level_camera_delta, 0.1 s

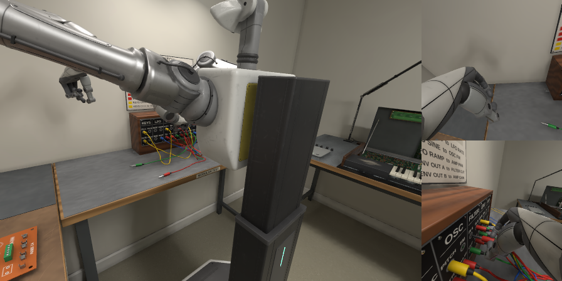R -169 319 1125, -14 85 51, 78 -23 59, 0, tips 18 39 122, 19 62 123, 7 48 67, -11 47 60. L -464 116 717, 9 97 24, 93 0 -36, 5, tips 17 -35 122, 18 -66 124, 7 -47 80, -11 -43 71. Base. Camera 451, 2 32 95, 100 -6 0

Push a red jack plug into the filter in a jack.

R502500498504496503501t503526488i505477486m499501500r500500500 L500500501500500500499t500500500i500500500m500500500r500500500 B500500500
